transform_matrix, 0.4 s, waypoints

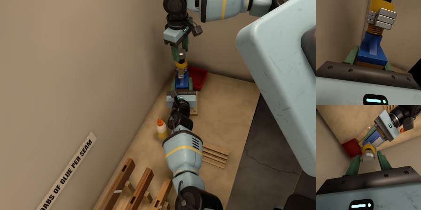R 640 -234 316, -1 -1 -100, -1 100 -1, 50. L 638 -227 174, 51 -86 0, -86 -51 1, 54. Base. Camera 238 327 903, 45 -43 -78, -80 -58 -13
right matrix: -1.000 -0.013 -0.006 0.640 -0.013 1.000 -0.012 -0.234 0.007 -0.012 -1.000 0.316; gripper: 0.050
left matrix: 0.009 -0.860 0.509 0.638 0.008 -0.509 -0.861 -0.227 1.000 0.012 0.002 0.174; gripper: 0.054
base: 0.000 0.000 0.000

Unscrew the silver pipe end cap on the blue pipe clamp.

right matrix: -0.578 0.816 -0.005 0.640 0.816 0.578 -0.011 -0.234 -0.006 -0.011 -1.000 0.317
left matrix: 0.010 -0.860 0.511 0.638 0.008 -0.511 -0.860 -0.227 1.000 0.013 0.002 0.174; gripper: 0.034
